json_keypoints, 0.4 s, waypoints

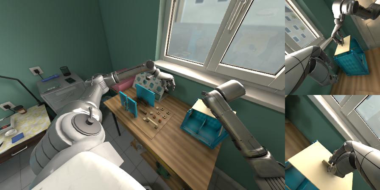R 721 -2 259, 7 -13 -99, 99 11 5, 0, tips 17 42 134, 26 58 135, 7 56 136, -11 53 131. L 679 286 282, 17 -33 -93, -43 82 -37, 12, tips 15 -31 134, 16 -70 135, 7 -47 80, -11 -44 71. Base. Head 42 39. Camera 121 59 701, 57 51 -64, 66 -75 0
{"right": {"points": [712.8, 13.8, 377.9, 710.9, -3.0, 258.6, 730.8, -0.9, 259.7], "thumb": [17.1, 41.8, 134.3], "index": [25.6, 58.3, 135.1], "middle": [7.2, 56.0, 135.5], "ring": [-11.4, 53.3, 131.3]}, "left": {"points": [659.0, 326.3, 393.5, 672.6, 299.5, 276.3, 686.3, 273.4, 288.1], "thumb": [15.3, -30.8, 134.3], "index": [16.2, -70.4, 135.3], "middle": [7.2, -47.1, 79.9], "ring": [-10.6, -43.7, 71.5]}, "base": [0.0, 0.0, 0.000], "head": [0.727, 0.687]}

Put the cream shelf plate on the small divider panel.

{"right": {"points": [716.0, 18.7, 364.3, 709.9, -3.6, 246.2, 729.7, -1.1, 246.4], "thumb": [19.6, 68.8, 122.2], "index": [22.2, 43.5, 128.2], "middle": [5.7, 47.6, 131.4], "ring": [-11.2, 48.7, 129.1]}, "left": {"points": [659.0, 326.3, 393.6, 672.5, 299.7, 276.3, 686.3, 273.5, 288.2], "thumb": [14.9, -30.7, 134.2], "index": [15.9, -70.5, 135.9], "middle": [7.1, -47.2, 79.4], "ring": [-10.6, -43.7, 71.6]}}
